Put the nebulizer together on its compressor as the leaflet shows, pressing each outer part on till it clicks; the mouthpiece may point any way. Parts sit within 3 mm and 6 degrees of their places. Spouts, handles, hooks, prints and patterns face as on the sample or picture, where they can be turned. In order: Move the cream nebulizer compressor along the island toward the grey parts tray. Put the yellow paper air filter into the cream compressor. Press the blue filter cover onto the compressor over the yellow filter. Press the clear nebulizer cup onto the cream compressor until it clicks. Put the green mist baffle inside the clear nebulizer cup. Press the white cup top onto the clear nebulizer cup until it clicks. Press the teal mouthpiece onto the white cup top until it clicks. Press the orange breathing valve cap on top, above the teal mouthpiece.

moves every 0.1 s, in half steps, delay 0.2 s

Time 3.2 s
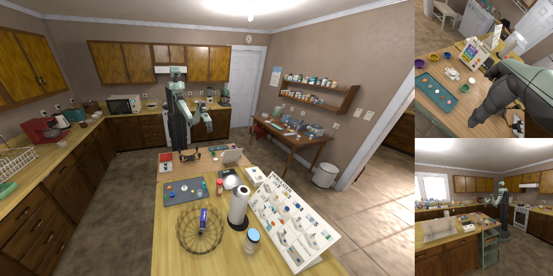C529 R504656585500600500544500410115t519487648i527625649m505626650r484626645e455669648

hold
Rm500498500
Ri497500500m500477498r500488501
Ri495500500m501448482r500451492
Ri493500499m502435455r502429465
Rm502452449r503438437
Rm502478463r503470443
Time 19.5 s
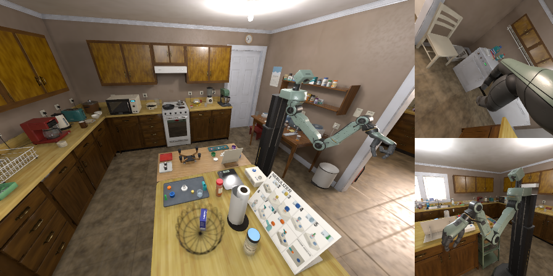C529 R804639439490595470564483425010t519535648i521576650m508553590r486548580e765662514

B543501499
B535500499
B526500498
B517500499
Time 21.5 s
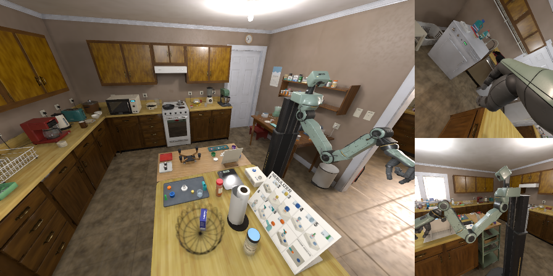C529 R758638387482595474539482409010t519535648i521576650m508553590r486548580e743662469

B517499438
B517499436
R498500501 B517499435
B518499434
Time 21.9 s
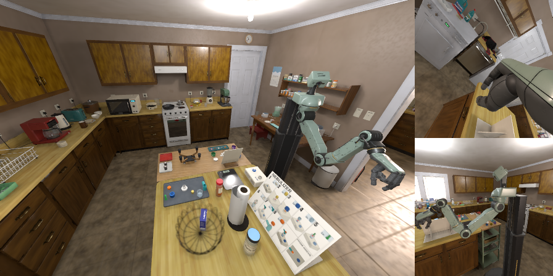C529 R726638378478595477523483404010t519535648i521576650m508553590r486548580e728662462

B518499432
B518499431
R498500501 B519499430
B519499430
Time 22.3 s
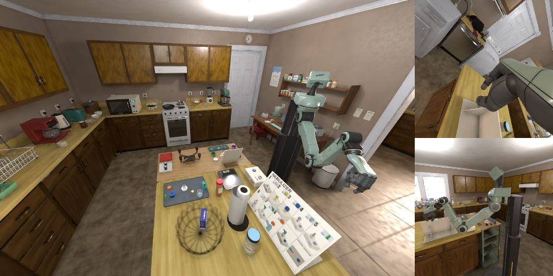C529 R685638374473595482503483402010t519535648i521576650m508553590r486548580e705662457

B519499430
B518499431
B518499432
B518499433
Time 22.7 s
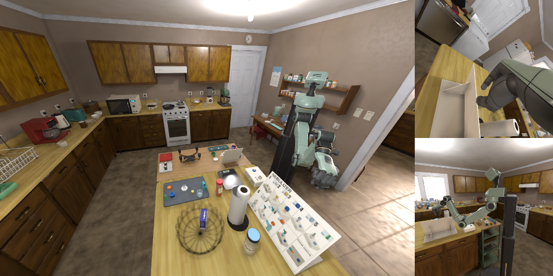C529 R642638379470595489482483403010t519535648i521576650m508553590r486548580e679662456

B518499434
B517499436
B516499438
B516499441
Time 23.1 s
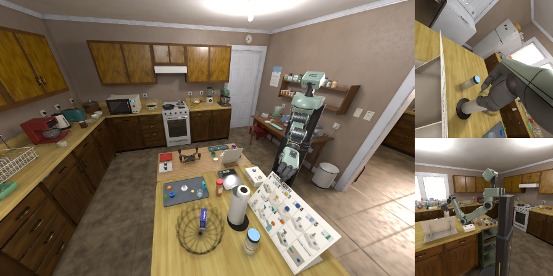C529 R604638393469595495462483409010t519535648i521576650m508553590r486548580e656662460

B515499444
B514499447
B514499450
R502500499 B513499454
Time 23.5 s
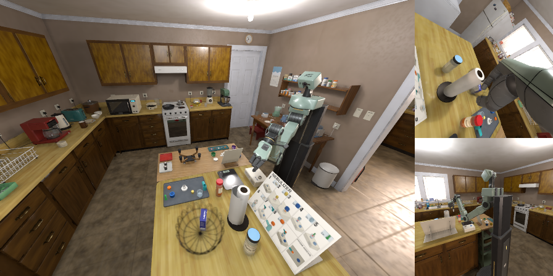C529 R569638414468595501445483419010t519535648i521576650m508553590r486548580e631662470

B511499458
B510499462
B510499466
R502498499 B508500471
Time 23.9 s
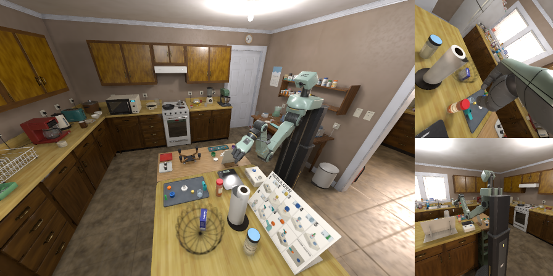C529 R549638431469595506434483427010t519535648i521576650m508553590r486548580e618662479

B507500475
B506500479
B505500483
R501500497 B503500488
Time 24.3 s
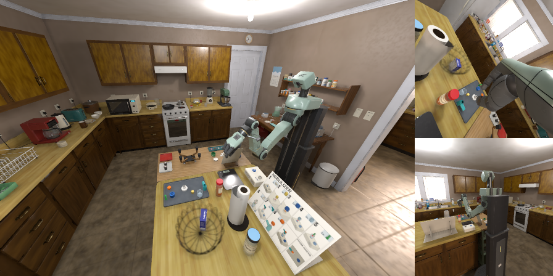C529 R539638441469595508429482432010t519535648i521576650m508553590r486548580e612662483

B502500492
hold
hold
R500502500
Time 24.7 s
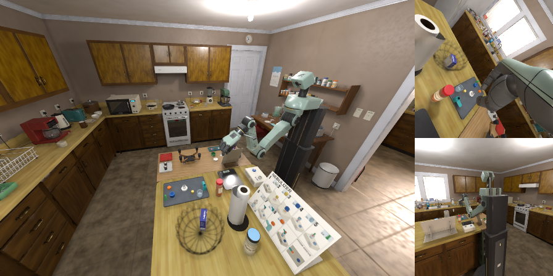C529 R535638446469595509427482434010t519535648i521576650m508553590r486548580e608662486

R493512504
R484526509502502499500
R470548518504506499500
R457570524504506499500
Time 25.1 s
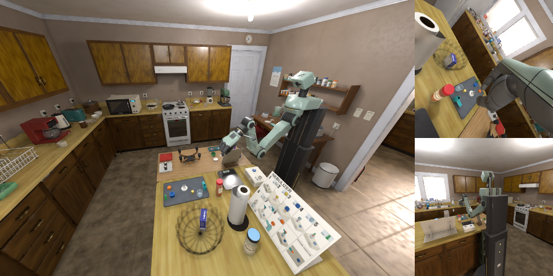C529 R533641447470595510426483435010t519535648i521576650m508553590r486548580e609664488

R451582526505506496500
R449584526505508496500
R448584527504508499500
R448588529506508500500
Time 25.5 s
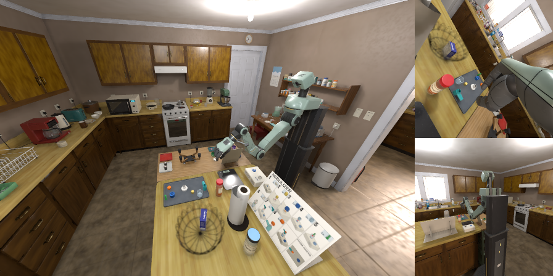C529 R524656452473595514423487438010t519535648i521576650m508553590r486548580e610668492

R448586529506508500500
R450586528504508499500
R448586529504508499500
R446586529506508498500
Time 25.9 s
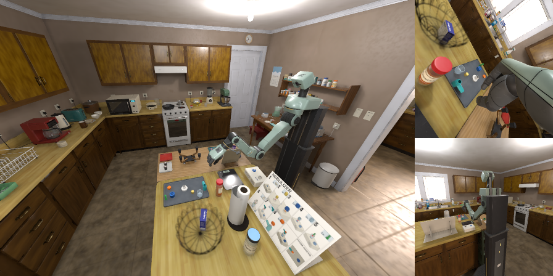C529 R513675458475595520419491442010t519535648i521577650m508553590r486548580e612672497

R448586529506508498500
R451586526504506501500
R460586521503504501500
R469582516503504501500
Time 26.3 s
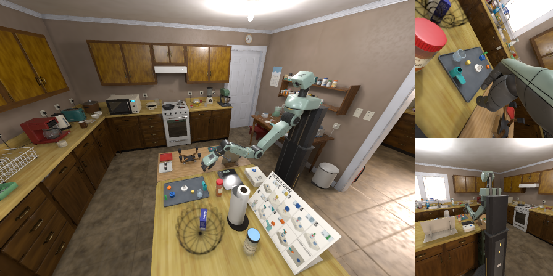C529 R500697466480594526415496448010t519535648i521577650m508553590r486548580e610673501

R483562507
R496536501
R500516500
R500506500
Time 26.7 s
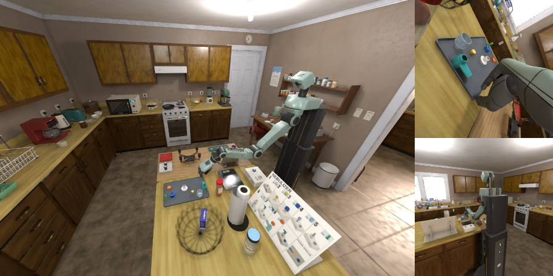C529 R496711468480594528414497449010t519535648i521577650m508553590r486548580e610673502

hold
hold
hold
R501506497
R502516499
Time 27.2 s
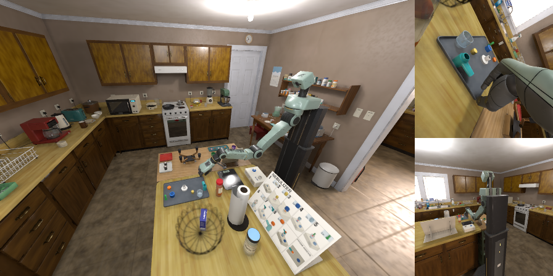C529 R496712468480594528414496449010t519535648i521577650m508553590r486548580e610673502

R500528500
R500536500
R500530500
R500520500
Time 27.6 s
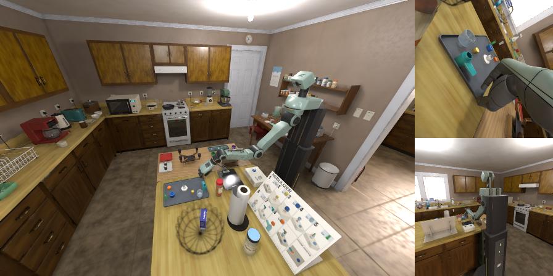C529 R496717468480594528414496449010t519535648i521577650m508553590r486548580e611674502

R498510501
R498504501
R494504500
R491504499
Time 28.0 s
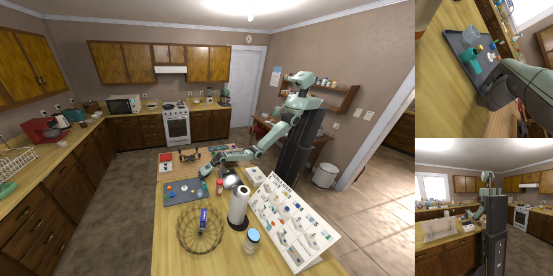C529 R496720468479594528414496449010t519535648i521576650m508553590r486548580e611674502

R489504499
R489502499
R489502499i499503501
R489502497i499504501
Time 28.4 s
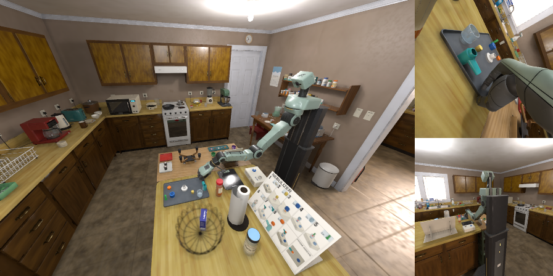C529 R494720468479594527414496449009t519535648i521575649m508553590r486548580e609672502

R488504495
R487504493t500502500
R483504493
R479504494t501503500
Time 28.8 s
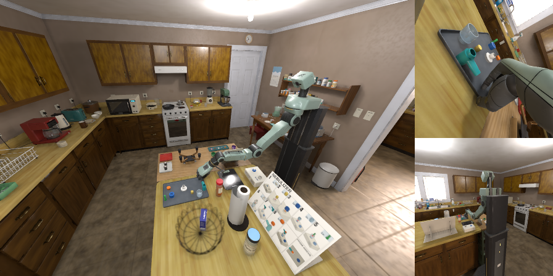C529 R492720467480594528414496449011t519534649i521576650m508553590r486548580e608670501

R479504494i500503501
R479504494i499503501
R482504495t501504500
R486504496i499503501
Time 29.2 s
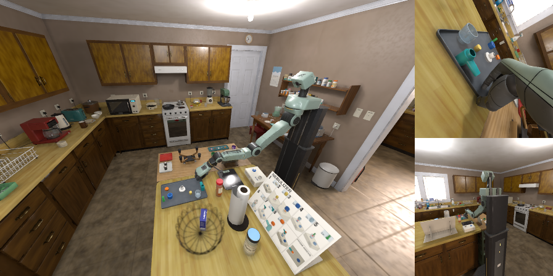C529 R488720466480594528414496449011t519534649i521576650m508553590r486548580e603664500

R491504497t501504499
R493504498i500502500
R500502500
R507496502
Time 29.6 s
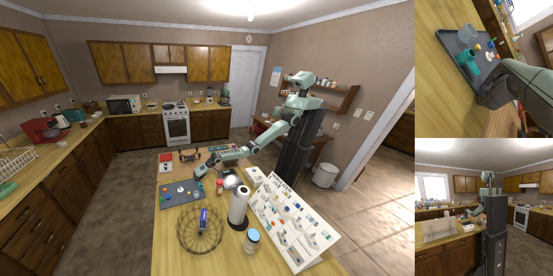C529 R485720465479594527414496449011t519535649i520578651m508553590r486548580e601661499

R507480502
R505466503t501500500i500499500
R503474501t500498500i500498499
R502492499
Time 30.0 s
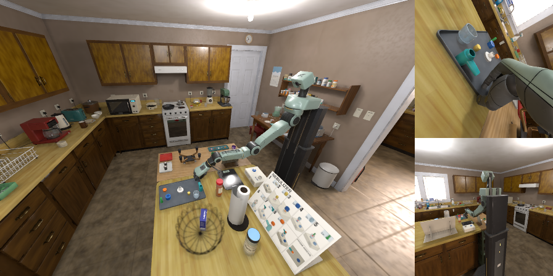C529 R486717465479594528414496449009t520538648i521579651m508553590r486548580e602663500

R500500500
R498500501
hold
hold
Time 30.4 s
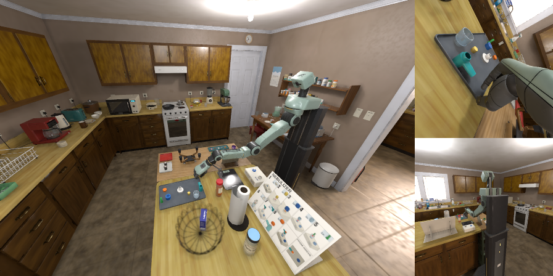C529 R487715465480594528414496449009t520536648i521577650m508553590r486548580e602663500

R502498499
R499498498
hold
hold
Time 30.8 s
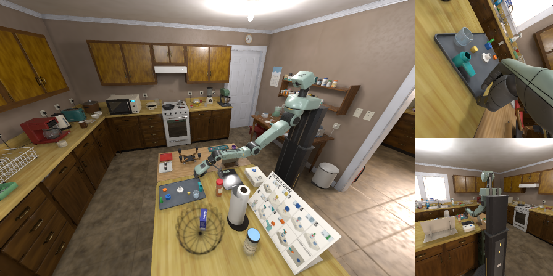C529 R487715465480594528414496449010t520536648i521577650m508553590r486548580e602663500

hold
R501494502
R501482502e500482500
R500466500e500462500
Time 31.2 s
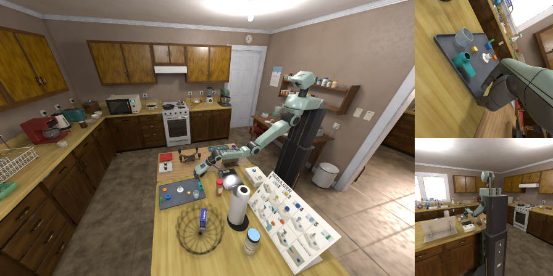C529 R486715465480594528414496449010t520536648i521577650m508553590r486548580e602663499

R500456500e499454498
R502462499e499460498
R502474499e500472500
Re498490501
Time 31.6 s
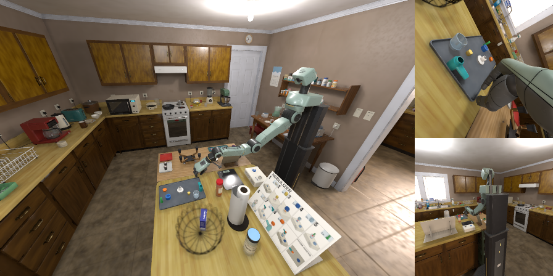C529 R486707465480594528414496449010t520536648i521577650m508553590r486548580e602656500

hold
hold
hold
R515496502500502500500
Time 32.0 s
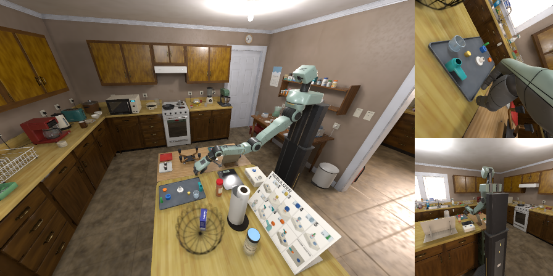C529 R487705465480594528414496449010t520536648i521577650m508553590r486548580e602653500

R532494503500506500500
R551494503499508498500
R564490503499508498500
R575490504500510500500
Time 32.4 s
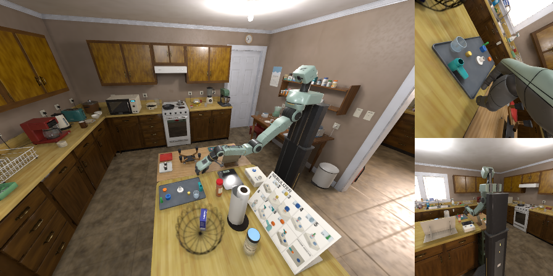C529 R493704466481594528412496452010t520536648i521577650m508553590r486548580e608660500

R585488505499512498500
R594486504499514498500
R600486505499516498500
R604488505499514496500
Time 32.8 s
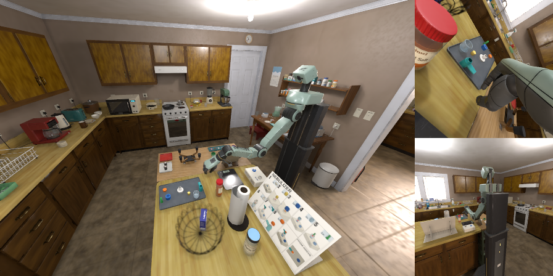C529 R512701467483594528409495460010t520536648i521577650m508553590r486548580e622673502

R605488507501512496500
R605490507501512497500
R606494505501510497500
R608496504501508496500
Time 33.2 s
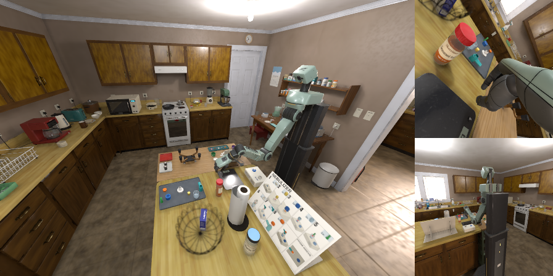C529 R532698468486595528405495468010t520536648i521577650m508553590r486548580e633680503

R606498505501508496500
R607500507501506497500
R607502507501504497500
R607504507
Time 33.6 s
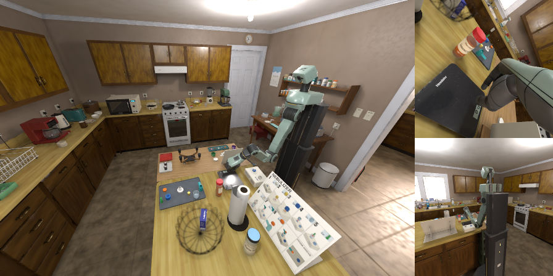C529 R556697469488595529404496473010t520536648i521577650m508553590r486548580e648688506

R608506504
R608506504
R607506507
R605508507
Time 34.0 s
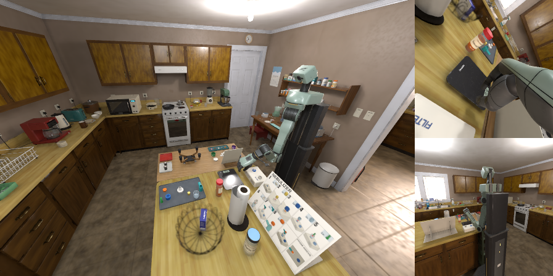C529 R580698470488595529403496474010t520536648i521577650m508553590r486548580e663693513

R602508504
R593506503
R566504503
R539504503
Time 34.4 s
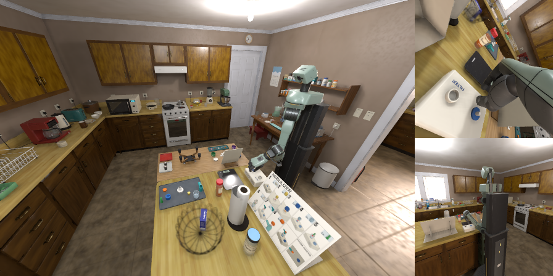C529 R605699471488595529403496474010t520536648i521577650m508553590r486548580e677696524

R519504500
hold
R502500499
hold
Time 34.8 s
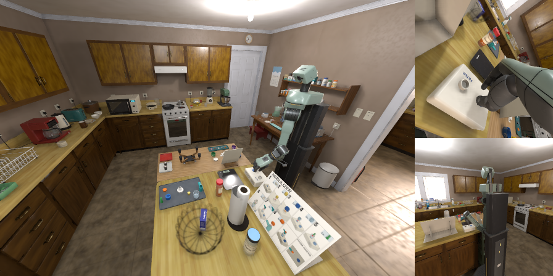C529 R611700471489595529403496474010t520536648i521577650m508553590r486548580e679696527

hold
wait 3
R498502501
hold
hold
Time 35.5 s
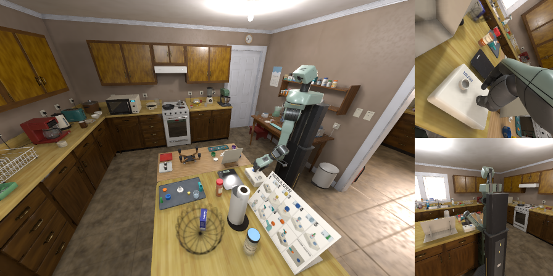C529 R611700471489595529403497474010t520536648i521577650m508553590r486548580e679696527

hold
Rt499496501i499506501m500500501
Rt499477503i499527500m499504512r500501508
Rt497450498i500555491m497534540r498514535
Rt499436485i501566479m496572543r497560554
Rt500443476i504551477m497588525r495592539
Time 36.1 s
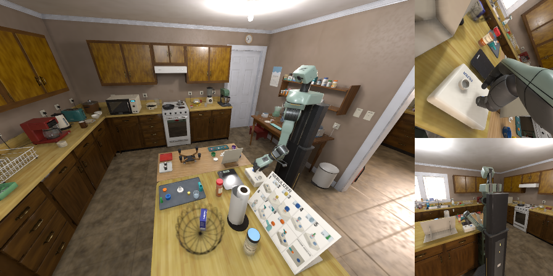C529 R611700471489595529403497474030t519524651i520592651m507554597r486548584e679696527

Ri506526484m500574498r498591509
Rt501485488i506511492m501538490r501555488
Rt505492493i504504497m501516493r502522490
Rt502497496r502508495
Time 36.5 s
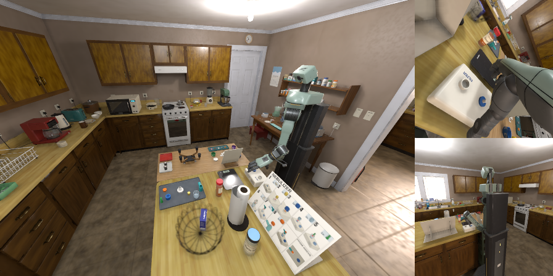C529 R611700471489595529403497474115t515465634i523651629m504640633r482633633e679696527

hold
Rt500500499r500501500
R500504500t500504503i500496504m500496504r500497504
R500510500t500507507i500493507m500493507r500493507
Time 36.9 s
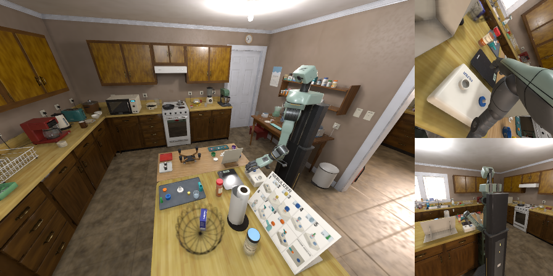C529 R611700471489595529403497474115t520456626i527655626m505656627r484656622e679696527

R500520500t500510510i500490510m500490510r500490509
R500530500t500508508i500496503m500497502r500495505
R500540500t500509504i500494503m500496501r500495504
R499546498t500498499i500497502m500498502r500499501
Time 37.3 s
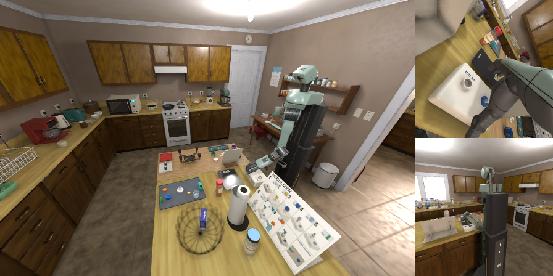C529 R611703471489595529403497474115t520464634i527648634m505648635r484648630e680696528

R499546498t500501500i500497503m500496504r500496503
R500540500i500498503m500497504
R501530502t500502501i500496503m500495504r500495504
R500520500t500500501i500495504m500495504r500495504
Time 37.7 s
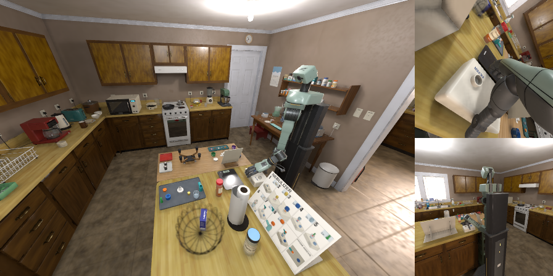C529 R611713471489595530403497475115t520467635i527644636m505645637r484645633e682696533

R500512500t501497499i500495504m500495504r500495504
Ri500496503m500495503r500495504
Ri501500500m500495504r500494504
Ri500500499m500495503r500494504
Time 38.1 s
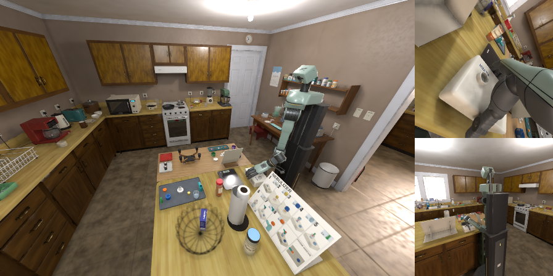C529 R611717471490595529403497474115t519465635i527639640m505639642r484639638e683696535

Ri500501499m500495503r500494503
Rm500495503r500494503
Ri500501500m500495503r500494503
Rm500496503r499500500
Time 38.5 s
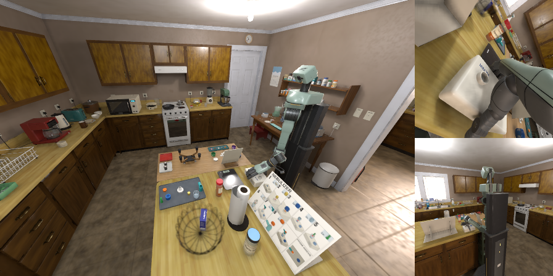C529 R611717471489595529403497474115t520464634i527639640m505633645r484632643e684696535

Rm500495503
Rt500508504i500495502m500498500r500499500
Rt500522510i500487505m500493500r500496501
R500502500t501535514i499478507m500487501r500494502
Rt501534512i499479506m500484501r500492502
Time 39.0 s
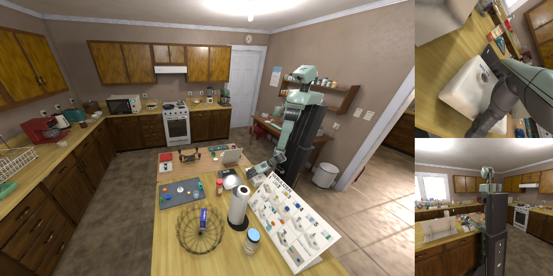C529 R611717471489595529403497474115t520467636i527638641m505630648r484630643e684696535

Rt503532509i500477507m500480503r500492502
Rt505534507m500480503r500492502
Ri499479507
Rm500480502r500492502
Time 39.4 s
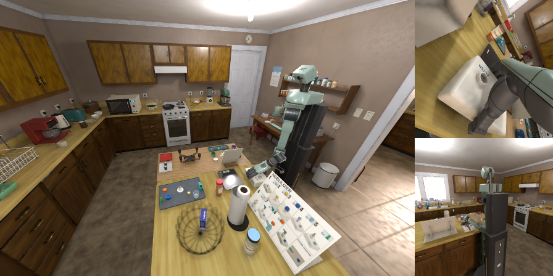C529 R611716471490595529404498474115t517479642i527631643m505627649r484628644e684696535

hold
R499502498i499473507
R499498498
R499484498
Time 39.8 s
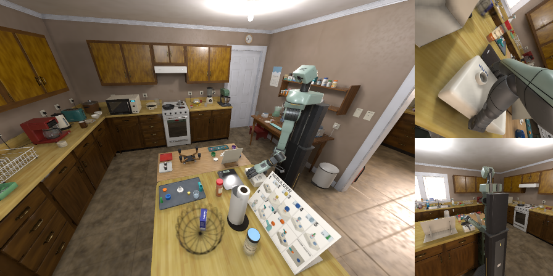C529 R611716471490595528404498473115t518484644i527635642m505629649r484629644e684696535

R499468498t503526504r500490503
R499452496t498525504m500478502
R501446497t492525504i501473508r500491502
R501444497t494531504i500478506m500483501r500493502
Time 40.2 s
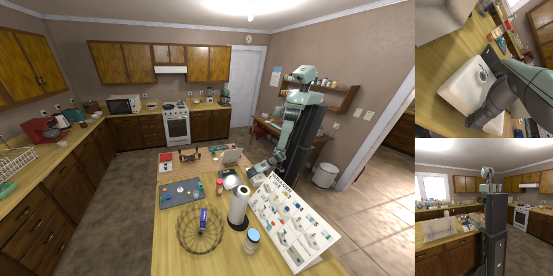C529 R611713471490595529404498474115t528485645i526636642m505628650r484627645e683696533

R499454498
R499474498
hold
hold
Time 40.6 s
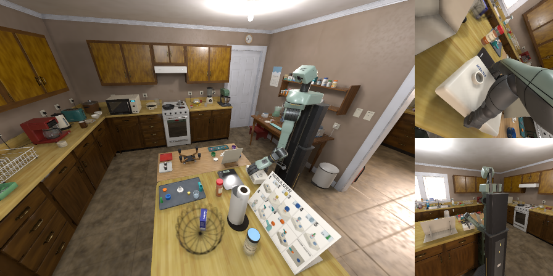C529 R611705471489595529403497474115t528485646i526631644m505627650r483625646e681696530

hold
hold
hold
R503488501
R504488499
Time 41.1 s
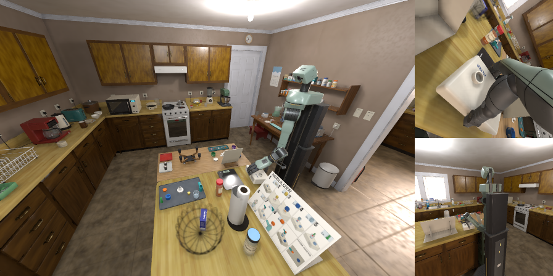C529 R611705471489595529403497474115t529485646i526633643m505628650r483626646e680696529

R504490499
hold
hold
R494488500
R485488498499500498500
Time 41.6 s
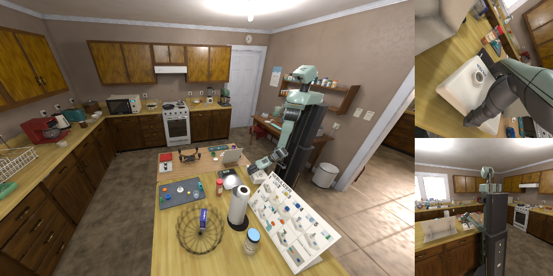C529 R611705471489595529403497474115t529485646i526633643m505628650r483626646e680696529

R470486499501498496500
R457484497501496496500t492531503i501476507r501493501
R439482494500494494500t494532503i501477506
R427482493502494493500
